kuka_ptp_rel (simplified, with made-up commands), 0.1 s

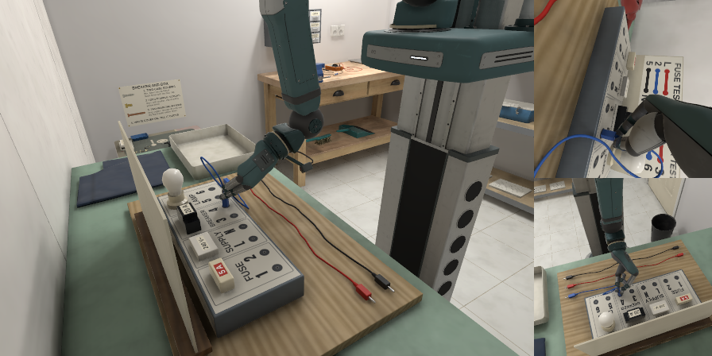R joints -2 69 123 -74 -60, 543 -8 103, 58 -51 -64, 70 71 7, 0, tips 11 38 124, 16 54 126, 6 44 63. Torso joints 824. Camera 697 591 461, -34 -81 -47, -91 41 -5

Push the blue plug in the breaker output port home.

PTP_REL {A1 0.03, A2 -0.29, A3 0.20, A4 0.09, A5 -0.02}
